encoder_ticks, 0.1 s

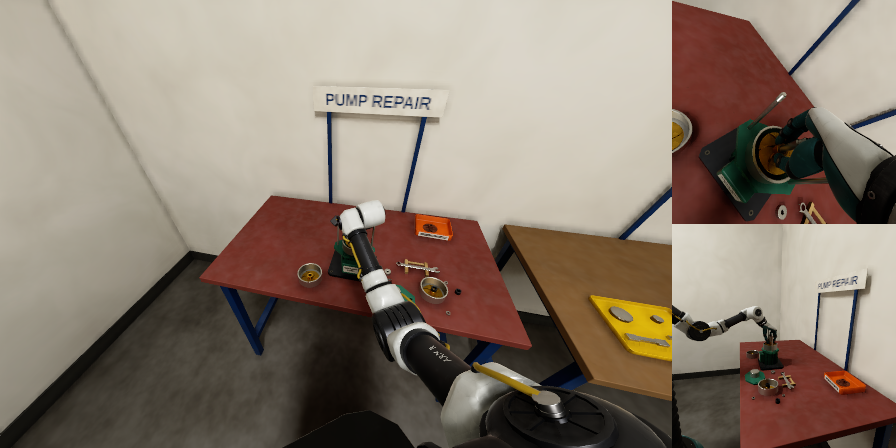R joints 38 11 72 2 -71 8, 635 -343 161, 3 -2 -100, 98 -21 4, 13, tips 14 34 123, 23 60 125, 5 63 125, -11 42 56, -22 41 51. Torso joints 438. Base. Camera 74 -37 733, 73 -30 -62, -38 -92 0
2479,2171,2866,2074,1238,2144,13,14,34,123,23,60,125,5,63,125,-11,42,56,-22,41,51,438,0,0,2048

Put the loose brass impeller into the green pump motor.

2469,2168,2840,2070,1276,2145,0,16,52,117,22,52,122,6,52,120,-11,43,56,-22,41,51,438,0,0,2048
